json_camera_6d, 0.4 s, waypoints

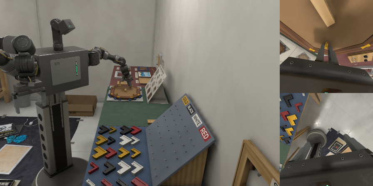R -508 65 1050, -5 93 37, -67 24 -70, 110. L -101 -79 2299, 23 75 62, -74 -28 61, 14. Base. Camera 1643, 5 -93 -37
{"right": {"position": [-0.508, 0.065, 1.050], "rotation": [0.743, 0.280, -0.608, -0.668, 0.245, -0.703], "gripper": 0.110}, "left": {"position": [-0.101, -0.079, 2.299], "rotation": [-0.634, 0.602, -0.485, -0.737, -0.282, 0.615], "gripper": 0.014}, "base": [0.000, 0.000, 0.000]}

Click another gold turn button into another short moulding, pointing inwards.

{"right": {"position": [-0.507, 0.065, 1.050], "rotation": [0.743, 0.280, -0.608, -0.668, 0.245, -0.703], "gripper": 0.110}, "left": {"position": [-0.099, -0.073, 2.305], "rotation": [-0.635, 0.602, -0.484, -0.737, -0.282, 0.614], "gripper": 0.014}, "base": [0.000, 0.000, 0.000]}
